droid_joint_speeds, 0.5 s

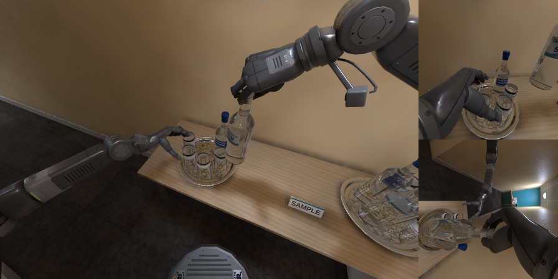R joints 100 53 -71 115 108 -62 -50, 423 -101 479, 56 14 -82, -24 97 0, 19, tips 14 29 124, 23 63 126, 5 63 125, -10 43 56, -22 42 51. L joints 43 55 -59 107 80 -23 30, 474 101 230, -1 -72 -69, -94 25 -24, 92, tips 15 7 124, 21 -100 126, 4 -100 125, -12 -101 122, -28 -100 104. Torso joints 349. Base. Head 0 47. Camera 75 -2 700, 67 0 -74, 0 -100 0

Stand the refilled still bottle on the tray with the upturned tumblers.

[0.00, 0.01, 0.00, 0.00, 0.00, 0.00, 0.00, 0.96, 0.000, 0.000, 0.000, 0.000, 0.000, 0.000, 0.000, 0.000, 0.000, 0.000, 0.000, 0.000, 0.000, 0.000, 0.000, 0.00, 0.00, 0.00, 0.00, -0.01, 0.00, 0.01, 0.04, 0.000, 0.000, 0.000, 0.000, 0.000, 0.000, 0.000, 0.000, 0.000, 0.000, 0.000, 0.000, 0.000, 0.000, 0.000, 0.000, 0.022, 0.027, 0.031, 0.00, 0.00]
